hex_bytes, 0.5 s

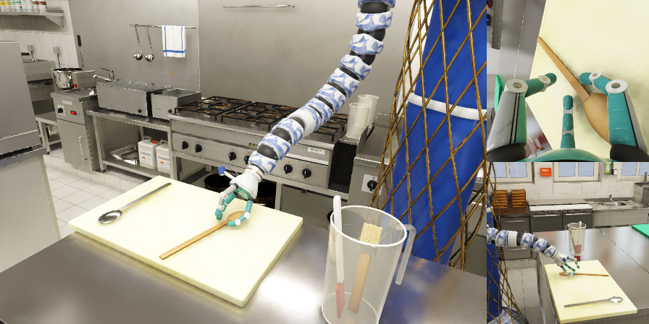R -44 525 839, -55 62 -56, 43 79 44, 42, tips 0 -29 146, 25 15 147, -25 15 147. Camera 585, 1 38 92, 100 -3 0

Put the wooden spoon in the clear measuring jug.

80684D83E800800800C9780084D8007B97DE7FF84B7D87FF
